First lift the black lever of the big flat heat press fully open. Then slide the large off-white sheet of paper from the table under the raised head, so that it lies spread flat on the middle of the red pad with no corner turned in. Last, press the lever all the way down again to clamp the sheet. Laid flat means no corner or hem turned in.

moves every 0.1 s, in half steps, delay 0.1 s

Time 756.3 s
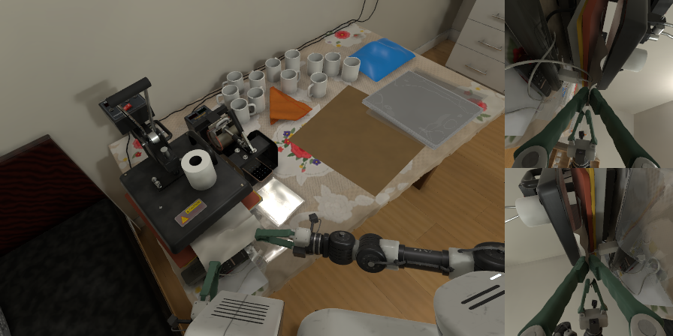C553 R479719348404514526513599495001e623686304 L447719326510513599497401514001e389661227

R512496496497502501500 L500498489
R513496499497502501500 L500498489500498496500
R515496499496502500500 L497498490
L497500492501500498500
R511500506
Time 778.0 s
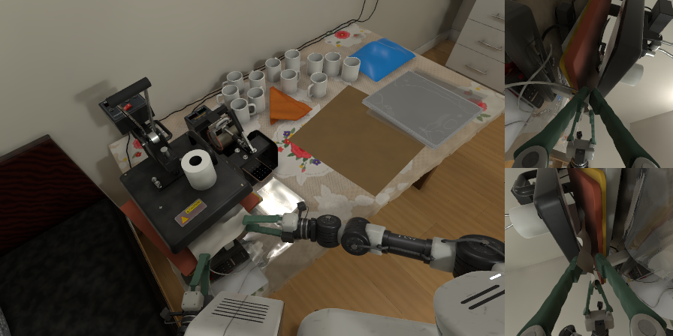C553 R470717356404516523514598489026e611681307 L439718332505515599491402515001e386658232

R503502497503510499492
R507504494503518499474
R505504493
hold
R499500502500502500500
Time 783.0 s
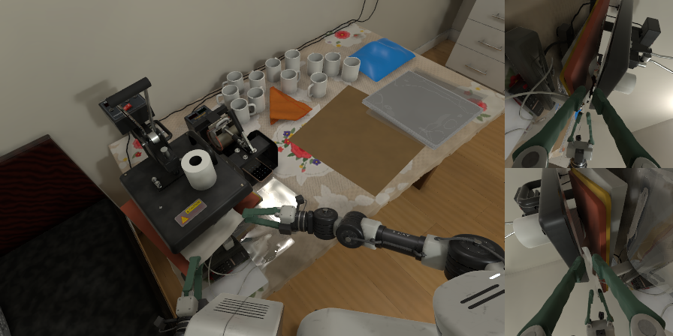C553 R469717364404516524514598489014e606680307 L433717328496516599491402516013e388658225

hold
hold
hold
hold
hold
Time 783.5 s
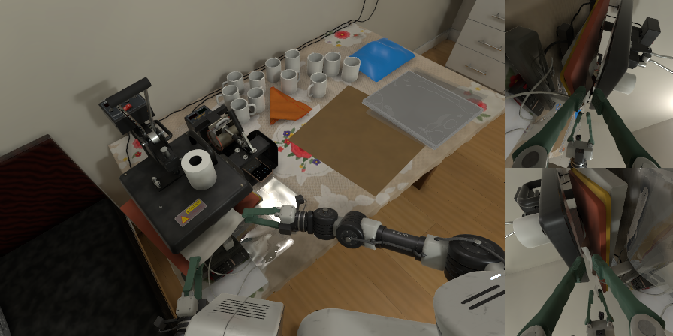C553 R469717364404516524514598489014e606680307 L433717329496516599491402516013e388658225

hold
R487502482499500497500 L500506500498500499486
R477504465499500497487 L503510499497500497500
R479502471
hold
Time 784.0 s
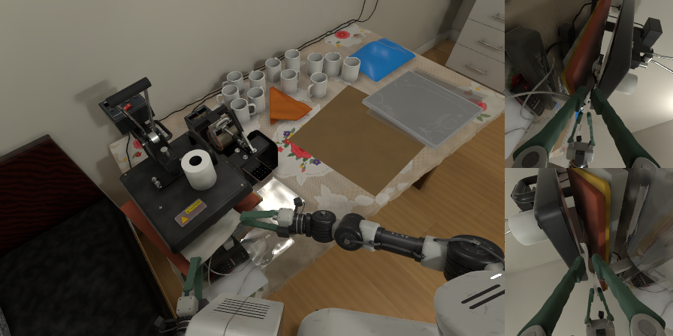C553 R466718359404517524515598488013e605681306 L433718328496517598490402517001e388658225

hold
R502502501498500499500
hold
R500500500
hold
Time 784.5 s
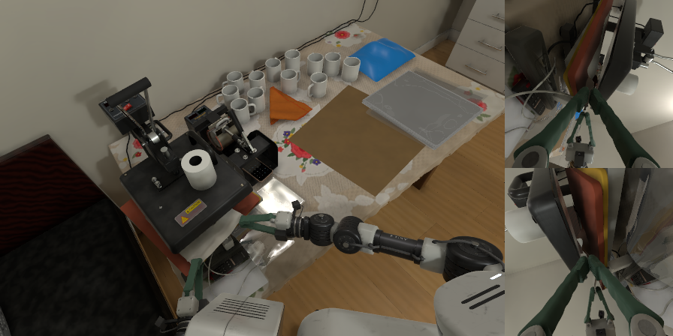C553 R465718359405518524515598487000e605681306 L433718328496517598490402517001e388658225

hold
hold
hold
hold
R498502499500502500519
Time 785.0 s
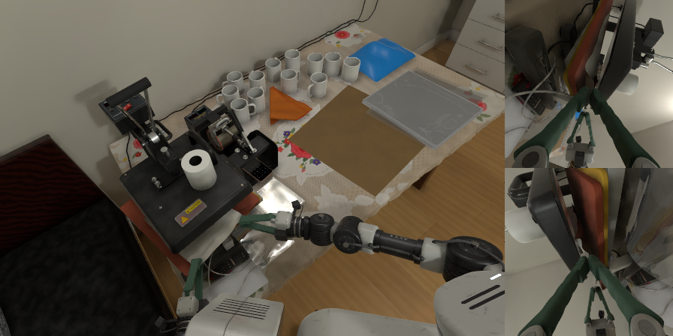C553 R465718359405518524515598487000e605681306 L433718328496517598490402517001e388658225

R498502499500504500517
R488502504
R479500509502500501489
R482502508
R494506504
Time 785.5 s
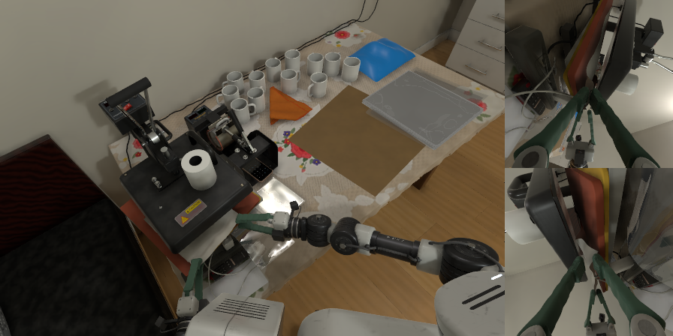C553 R462718360405517525515598488004e600681305 L433718328496517598490402517001e388658225

hold
hold
hold
hold
hold
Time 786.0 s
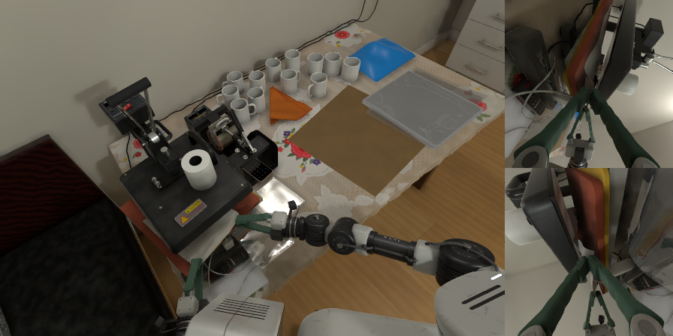C553 R462719360405517525515598488000e600681305 L433718328496517598490402517001e388658225

hold
hold
R506490496495500496500
R511480489491502495500
R507470488488502493500e524474520
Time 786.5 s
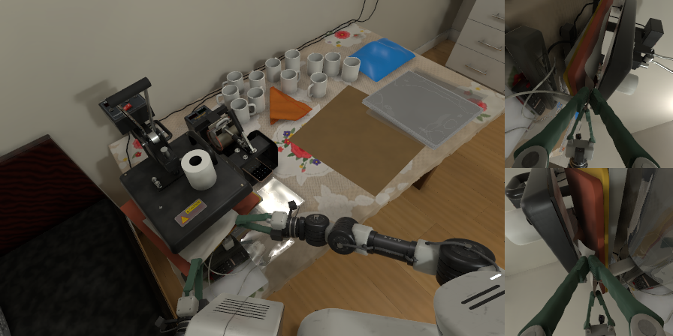C553 R463717360405519525516598486000e603680306 L433718328496517598490402517001e388658225

R500468489485500494500
R498476495491500496500
R499494497496500499500
hold
hold
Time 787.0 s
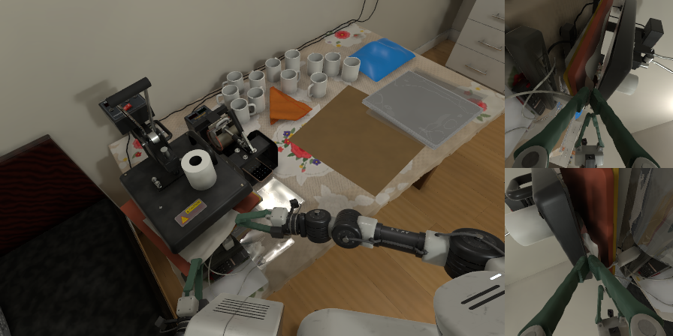C553 R463712358406524525519596478000e605676309 L433718328496517598490402517001e388658225

hold
hold
hold
R485504518
R473510532
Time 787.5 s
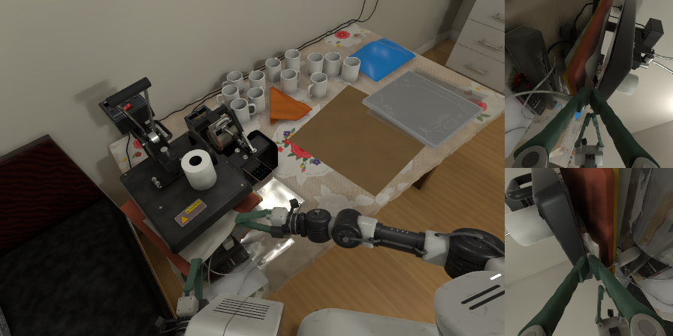C553 R462712359406524524519596478000e603676309 L433718328496517598490402517001e388658225

R475524527
R488536515
R498532506
R502520501
R502516501
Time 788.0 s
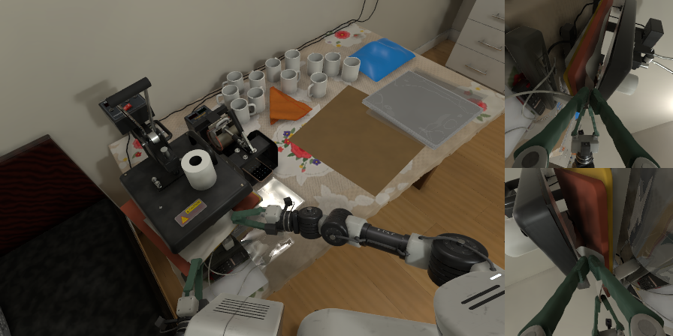C553 R459719363406524524519596478000e595677306 L433718328496517598490402517001e388658225

R499514502
R500508500
hold
hold
hold
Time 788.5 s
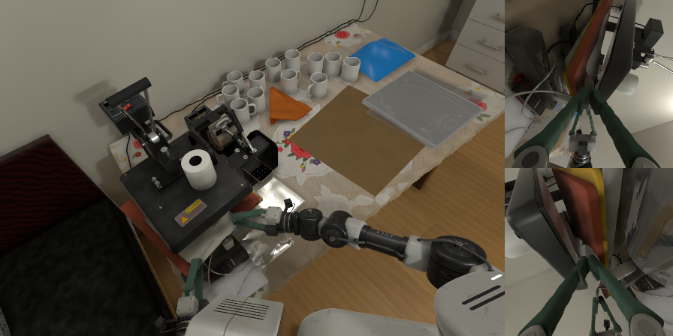C553 R459720363406524524519596478000e594678305 L433718328496517598490402517001e388658225

hold
hold
hold
R500504504 L497502507
R501504509498498499500 L496502516500504500500
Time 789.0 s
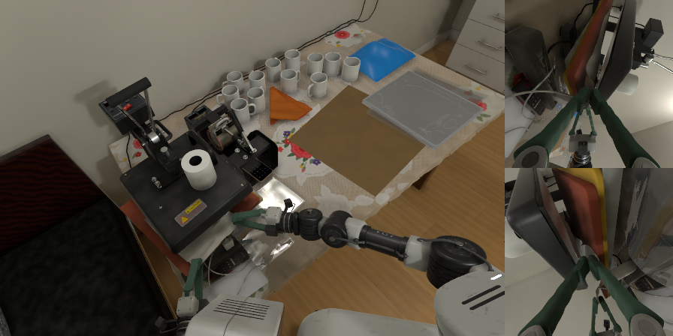C553 R459720363406524524519596478000e594678305 L433718329496517598490402517001e388658226

R502504511497496501500 L494502521
R503504514 L494502521501504498500
R503504514500498500500 L495502519501504498500
R501502513500498500500 L495502518500506500500
R501502509 L498502512
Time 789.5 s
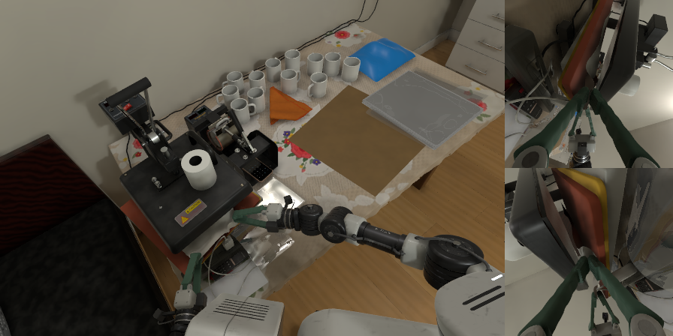C553 R460720366405523521519596478000e591676305 L432718334500517599490402517001e386656231

hold
L500500500
hold
hold
hold
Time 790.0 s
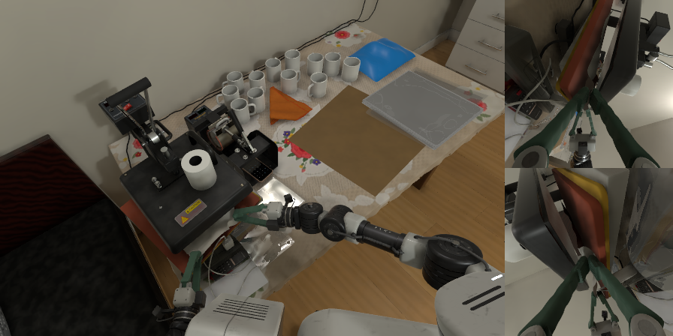C553 R460720366405524521519596478000e591676306 L432719334501517599490402517001e385655232

hold
hold
hold
hold
hold
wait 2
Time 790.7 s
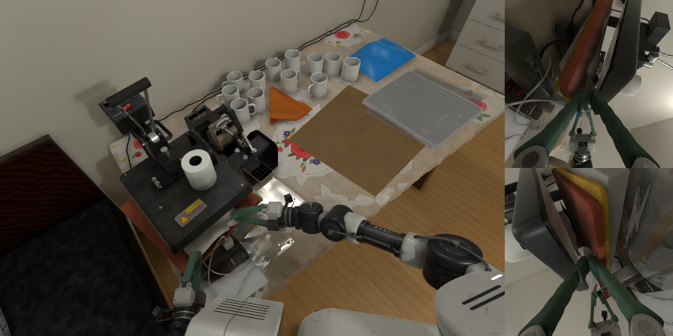C553 R460720366405524521519596478000e591676306 L432719334501517599490402517001e386655232

hold
hold
hold
hold
hold
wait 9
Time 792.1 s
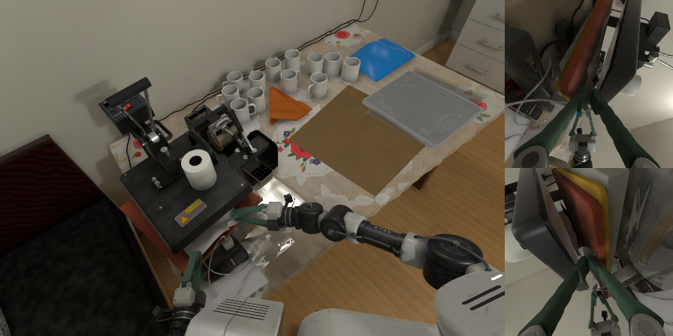C553 R460721366405524521519596478000e591676306 L432719334501517599490402517001e386655232

hold
hold
hold
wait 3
R502502507 L497500507
R503502514500502500500 L494498515501502498500
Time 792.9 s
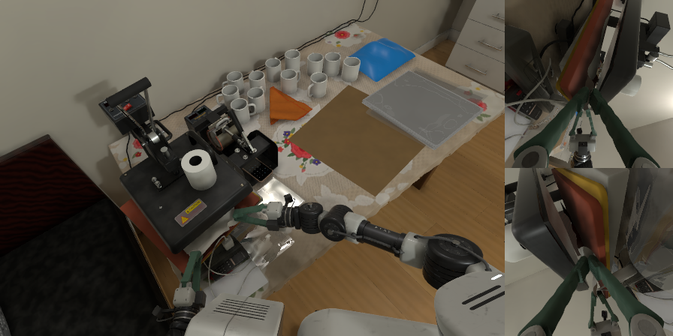C553 R460720367405524521519596478000e591676306 L432718335501517599490402517001e385655232

R506502519 L495498519501504498500
R506502519500504500500 L495500518500504500500
R506502519 L495500518500504500500
R506502517503504499500 L494500515500504500500
L496500511
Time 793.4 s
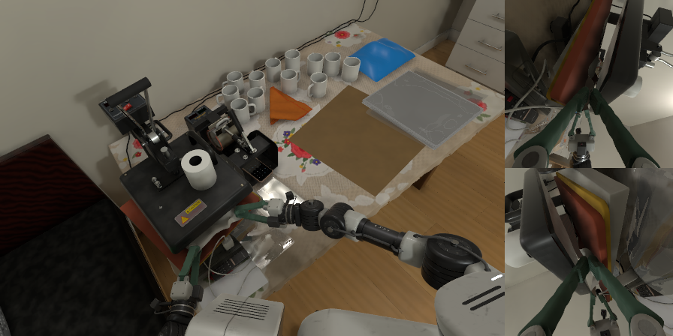C553 R461720371406524524519596478000e590675306 L430718339505517599490402517001e384653238

R502502505500500500500
hold
R499502502
hold
hold
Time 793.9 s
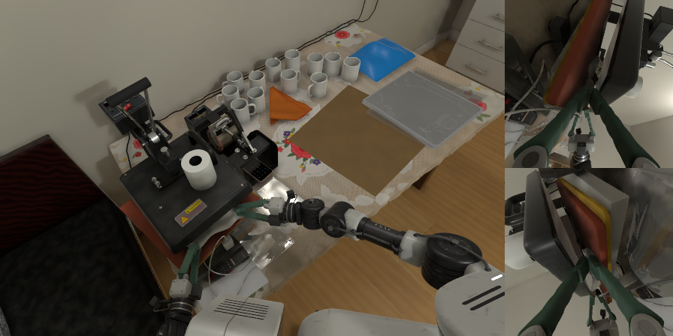C553 R462721371406525524519596478000e590675306 L430718340505517598490402517001e384652238

hold
hold
hold
L500498500502500501500
L501496498504500501512
hold
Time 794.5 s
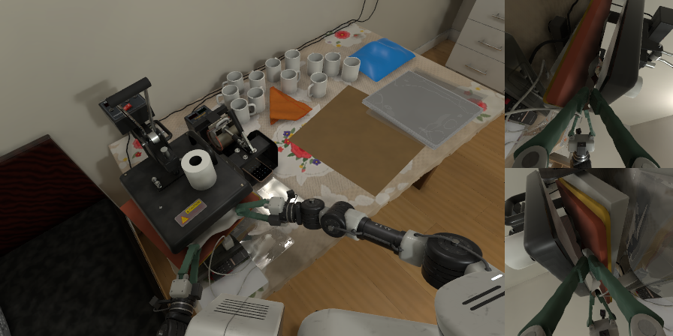C553 R462721371406525524519595478000e590675306 L430718340505516599491402516001e384653237

hold
hold
L496502499
L486500486
L474498473
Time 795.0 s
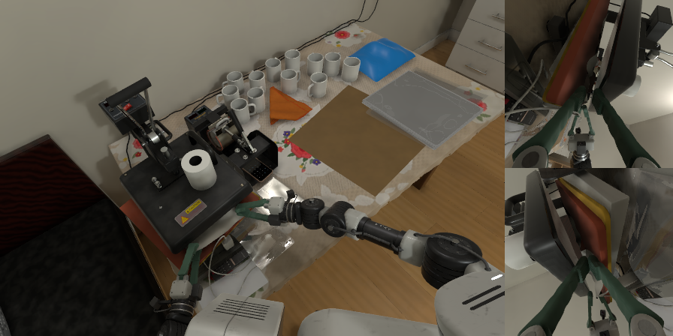C553 R462721371406525524520595478000e590675306 L430717339505515599491402515013e384652237

L467500464
L467500457500500500500e498472478
L485500449e506486457
L504500444e512496440
L508500462e513504449
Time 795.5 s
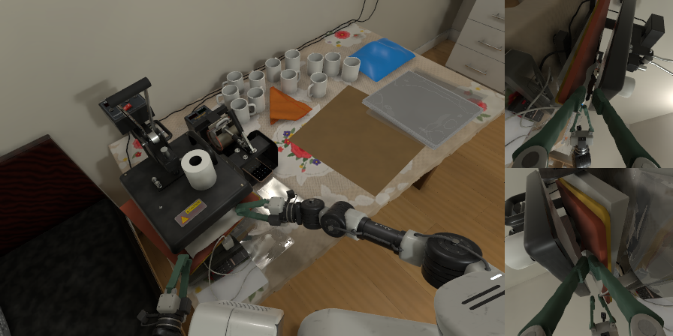C553 R462721371406525524519595478000e591675306 L424717328505516599491402516013e384646230

hold
hold
hold
hold
hold
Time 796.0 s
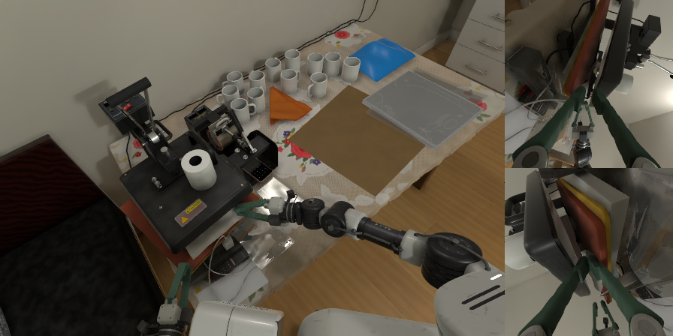C553 R462721371406525524519595478000e591675306 L425717324505515599491402515013e384646227

hold
hold
hold
hold
hold
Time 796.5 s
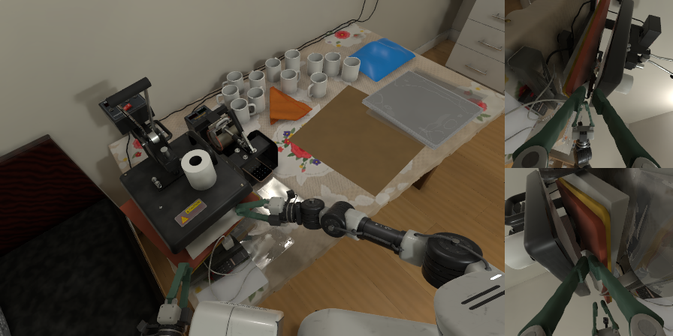C553 R462721371406525524519595478000e591675306 L425717324505515599491402515013e384646227

hold
hold
hold
hold
hold
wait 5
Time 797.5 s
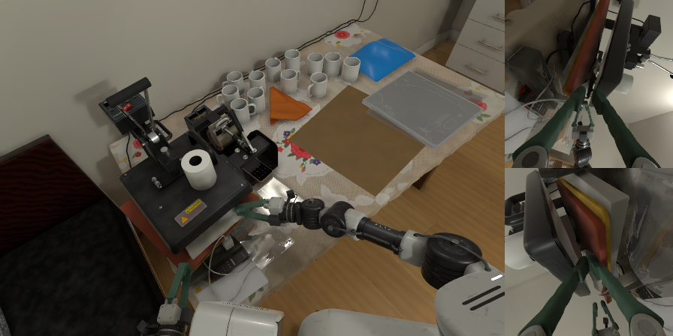C553 R462721371406525524519595478000e591675306 L425717324505515599491402516013e384646227

hold
hold
hold
hold
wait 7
R500494500 L517500511496500494495
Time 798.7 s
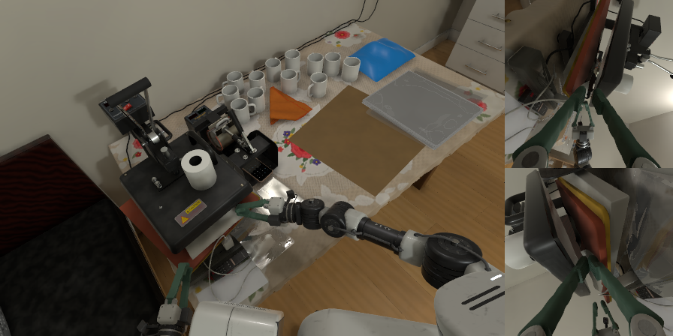C553 R462721371406525524519596478000e591675306 L425717324505515599491402515013e384646227

R501484496 L533500519490500488487
R505476487502502501500 L541498526489498485500
R510474474502504501500 L543498527489498485500
R510480457500504500500 L542500531489500485500
R505492446500504500500e542514501 L538504534488502487500
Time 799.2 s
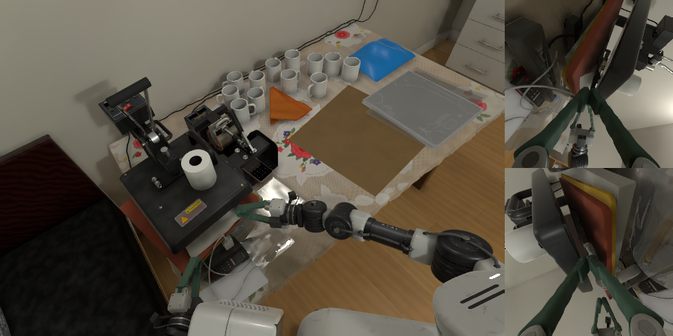C553 R463716366407525526519596478000e600676308 L435717331506524597478406525000e384648232

R497508452501504498500 L536508539487500489500
R492520465501504498500 L533508538488500491500
R493516480 L521504523491500495500
hold
hold
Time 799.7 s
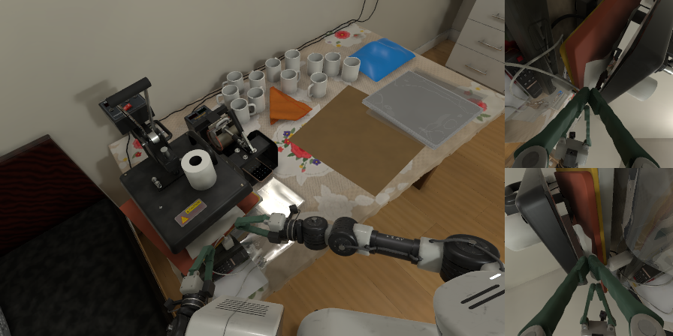C553 R462718358408526529519595477000e603680306 L442718338508531595472410532000e383650238

L500500500
R501502503 L499502502
R502508507 L498510506
R501514513 L495518509
R495512518 L491514512e498502512
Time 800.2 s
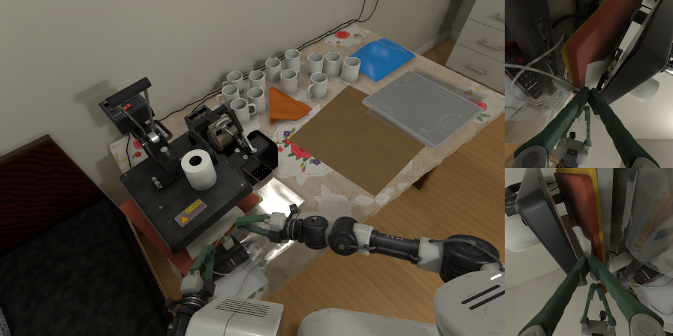C553 R463720359408526529519595478000e602680306 L441720339508531595472409532000e383652237

R488504519 L488504515e493490523
R483502521 L485502518500500500500
R483502523 L485502518
R483500523 L485502516
R483500521 L486502514
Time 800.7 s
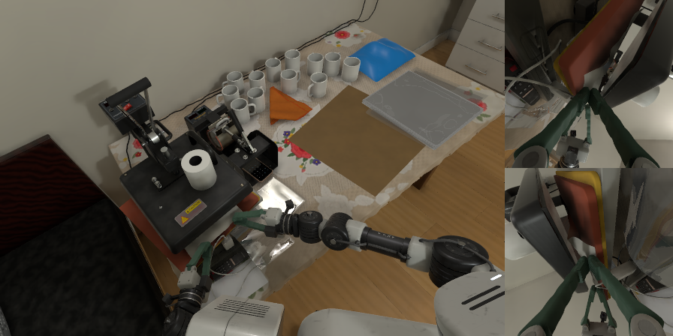C553 R459720365408525529519596478000e594678305 L438720343508531595472410532000e382649243

R489500513 L492502510
R496500505
hold
hold
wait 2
R503492499 L501494492502500501500
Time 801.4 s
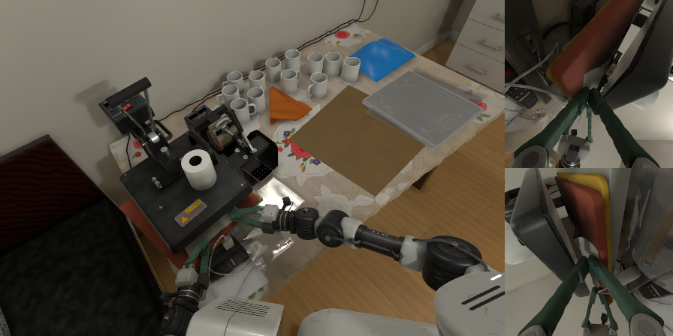C553 R457720366408526529519595478000e591677305 L437721344508531595472409532000e382648244

R508482497502500501500 L501486475505500504500
R522476493503500503500 L498486444512500509500
R537478488506500507500 L491496415518500515500
R551486489508500507500 L484508406520500516500e526524403
R559494492508500507500 L481520416518500515500e526522420
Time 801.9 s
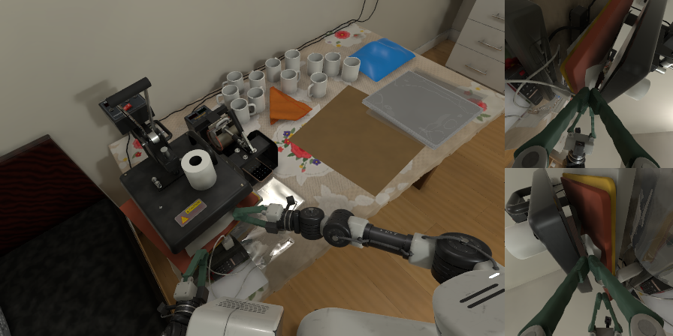C553 R463716365407522530517597481000e603679307 L436719330506523597480405524000e385651227

R565502497507500509500 L478528445513502511500
R562504496507498509500 L480528475509500505500
R539500498506498507500 L481518499504500501500
L483506511
L481502516500502500500
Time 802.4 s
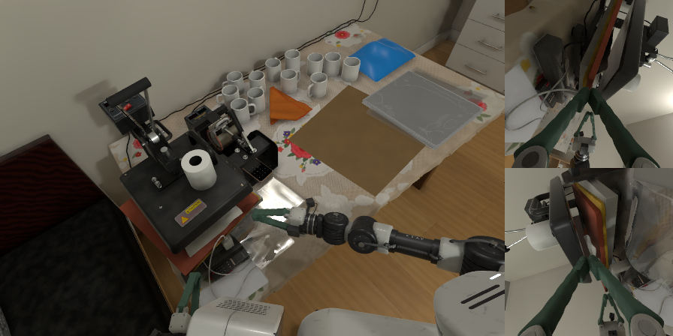C553 R477715363406515531511598487000e616683306 L430724321505515599486402515000e389655221

L481502516
R500502500 L483500517500502500500
L482500519
L480500520500502500500
L480500520
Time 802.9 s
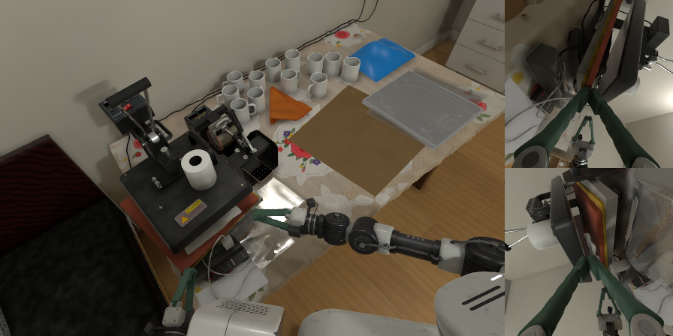C553 R477715363406515531511599487000e616683306 L426724325507515599486402516000e386652225

L481500521
L485500518501502498500
L489500511
L495500507500500500500
hold
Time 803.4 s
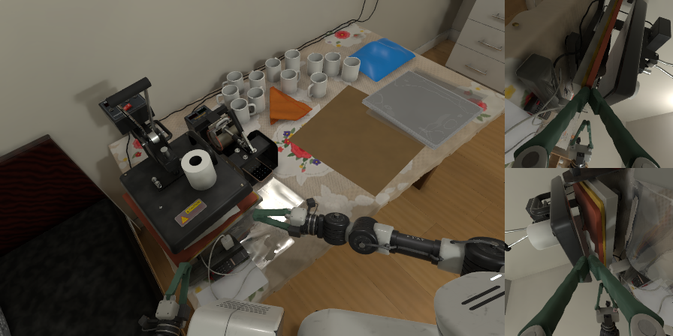C553 R477716364406515531511598487000e616683306 L422724328509515598486402516000e385651228

hold
R496500500501502498500 L500498500
R477504500498508495500 L510482491
R458510497495512492500 L520462482500500500513
R453510495495514492500e454496497 L519448488498500499500
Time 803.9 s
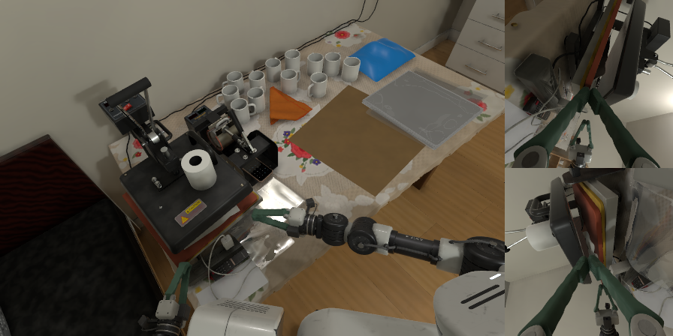C553 R474716363407517534513598485000e611683305 L423722327509515599486402516000e384648228

R460510498495512492500e456494496 L512438502
R466510500495512492500e460498493 L508440512499500497526e487446529
R473510503496510494500e466500494 L506448513499500497500e495456509
R480510503498506495500e482500497 L502456511e500466489
R481508504500506496500e474498495 L503460510501498498500e511476449
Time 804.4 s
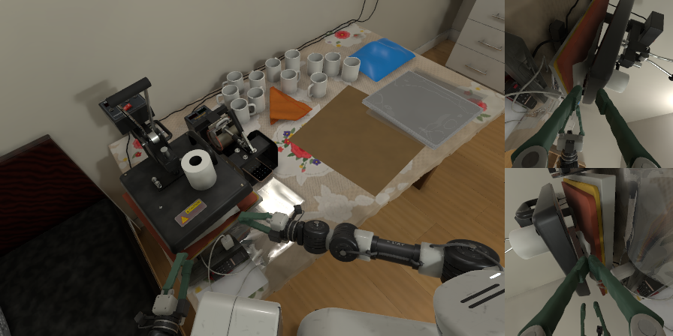C553 R464719364413525542517596479000e602683305 L426707328509517598485403518027e382634233

R481508504499506497500 L503462510e524484404
R481506504499506497500 L500460511499500497506e531486401
R486508503 L495452519497500497500e536484405
R489502507 L491440531495500496500e537480414
R494500511 L483434539495500496505e532482433
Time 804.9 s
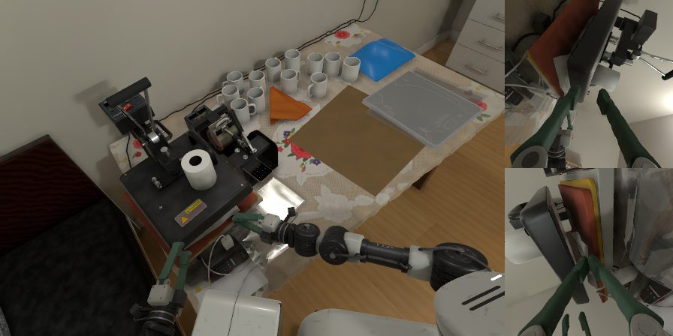C553 R460721365415527545519596478000e595682303 L426695333508518598482403519033e390630210

R492500510 L477430545493500495500e523480455
R491500512 L468428550491500495504e516480476
R491500512 L465424553491500495500e507480488
R489500511e483484504 L465420557491500495505e499490502
R489500511e481482506 L467418558491498495500e493502512
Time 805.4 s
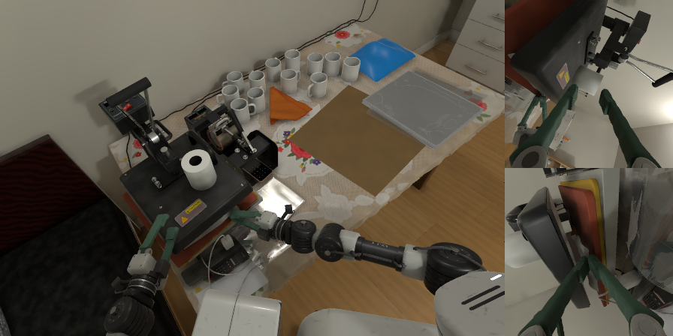C553 R458721367415527545519596478000e591680303 L419676346509524597478406526044e393626204

R492498510e485484505 L467418558492498493504e487514523
R499494502e502492507 L468416556492498493500e481524533
R509486493e522498509 L471416555491498495500e475530548
R528484483501496503500 L474414552491498495500e471530564
R544482480504492506510 L476412551491498495504e468530578
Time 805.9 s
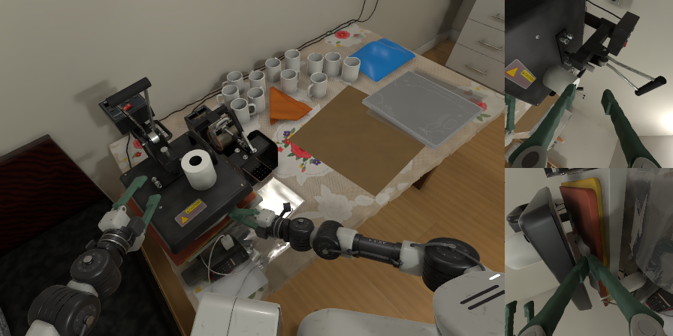C553 R458719367415527545519596478000e595678305 L411654361509531595472410532051e387632214

R552488486505488508500 L478414552491498495500e465528598
R551492489505486510520 L478412552491496495503e469514610
R552502492505486508500 L479414550489496494500
R552498492505488508521 L479412550489498494500
R554496493505488508500 L482412549489498494500e489474624
